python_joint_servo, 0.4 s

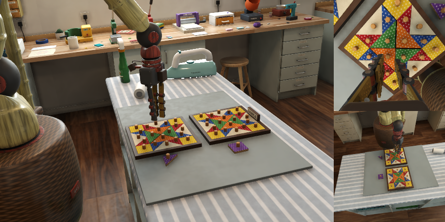R joints -33 3 38 103 -1 36 51, 426 255 93, 0 -1 -100, -30 -95 1, 23. Torso joints 247. Base. Camera 684 -797 597, -19 89 -42, 98 17 -7
arm.servo_j([-0.575, 0.054, 0.660, 1.802, -0.011, 0.621, 0.886])
arm.gripper.move(0.023)
torso.move(0.247)
base.move(0.000, 0.000, 0.000)

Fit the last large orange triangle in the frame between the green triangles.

arm.servo_j([-0.574, -0.099, 0.598, 1.895, -0.004, 0.750, 0.879])
arm.gripper.move(0.066)
